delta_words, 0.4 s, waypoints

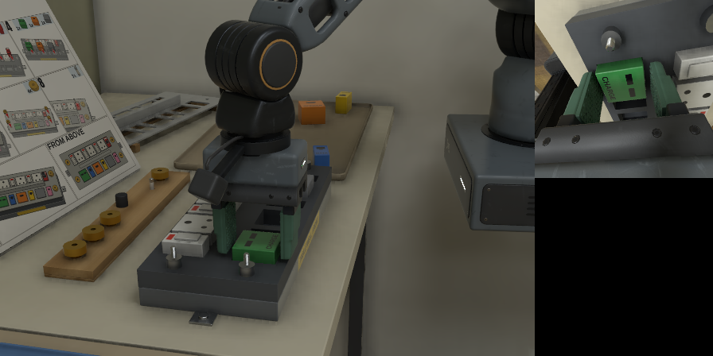R -14 323 686, 0 100 0, -97 0 24, 56. Base. Camera 381, 0 35 94, 100 1 0

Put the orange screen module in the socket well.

R right 4 up 32 away 24 tipaway 0 B500500500
